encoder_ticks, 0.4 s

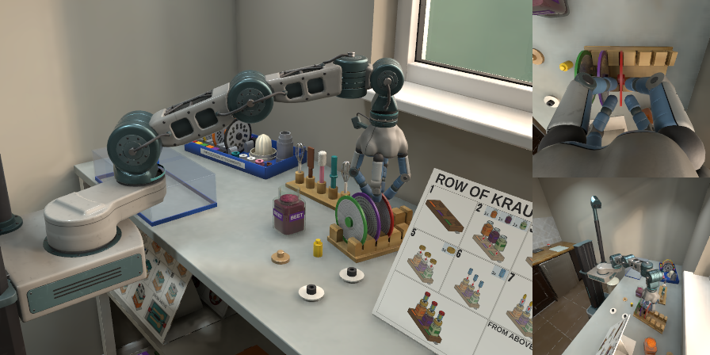R joints -15 50 61 28 10 91 10, 650 -269 133, 0 0 -100, 58 -81 0, 26, tips 0 -22 158, 22 0 158, 0 22 158, -23 0 157. Torso joints 588. Base. Camera -302 -1128 701, 55 74 -39, 80 -60 -1
1877,2613,2743,2369,2161,3082,2157,26,0,-22,158,22,0,158,0,22,158,-23,0,157,588,0,0,2048

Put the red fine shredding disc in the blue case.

1878,2612,2740,2374,2161,3079,2158,15,0,-16,158,16,0,158,0,17,158,-18,0,157,588,0,0,2048
